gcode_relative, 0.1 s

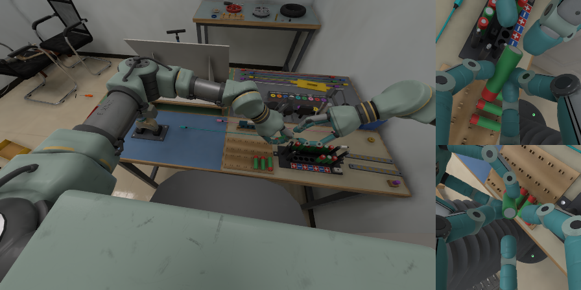R 426 -233 202, -1 71 -71, 0 -71 -71, 32, tips 0 -24 146, 21 12 147, -21 12 147. L 418 -188 168, 0 -71 -71, -50 -62 61, 10, tips 0 9 145, 20 -12 147, -6 -1 145. Base. Camera 93 7 615, 51 8 -86, 14 -99 0

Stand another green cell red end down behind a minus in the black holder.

T1 G91 G1 X-0.2 Y1.2 Z-1.3
T2 G91 G1 X0.0 Y0.0 Z0.0 A0.0 B0.0 C0.0 S0.5
